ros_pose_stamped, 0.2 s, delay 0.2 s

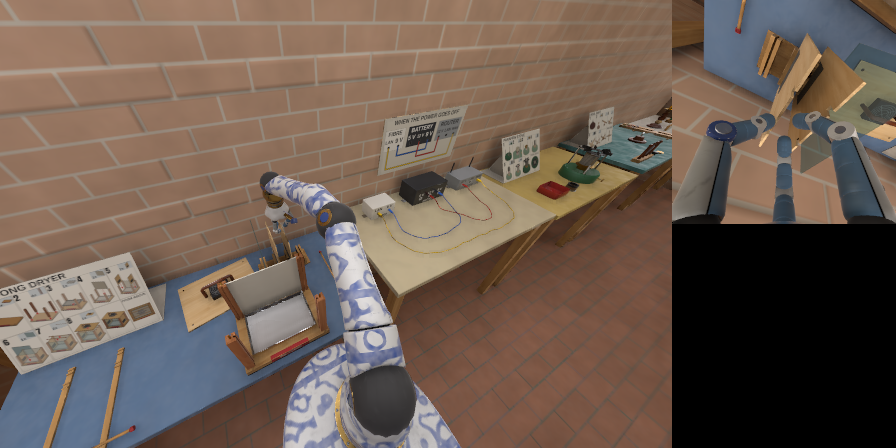R 743 -5 977, 23 -3 -97, 7 100 -1, 24, tips 0 -20 146, 17 10 147, -17 10 146. Base. Camera 15 112 1617, 66 -35 -67, -47 -88 0
pose: {position: {x: 0.7425, y: -0.0046, z: 0.9773}, orientation: {x: 0.033, y: 0.992, z: -0.009, w: 0.119}}
gripper: {position: 0.0237}
thumb: {thumb_x: 0.0000, thumb_y: -0.0201, thumb_z: 0.1461}
index: {index_x: 0.0172, index_y: 0.0100, index_z: 0.1469}
middle: {middle_x: -0.0167, middle_y: 0.0102, middle_z: 0.1462}
base: {forward: 0.0000, left: 0.0000, turn_left: 0.000}

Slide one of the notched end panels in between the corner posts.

pose: {position: {x: 0.7485, y: -0.0087, z: 0.9751}, orientation: {x: 0.010, y: 0.992, z: -0.008, w: 0.124}}
gripper: {position: 0.0239}
thumb: {thumb_x: 0.0000, thumb_y: -0.0206, thumb_z: 0.1461}
index: {index_x: 0.0168, index_y: 0.0098, index_z: 0.1465}
middle: {middle_x: -0.0170, middle_y: 0.0103, middle_z: 0.1463}
base: {forward: 0.0000, left: -0.0001, turn_left: 0.000}
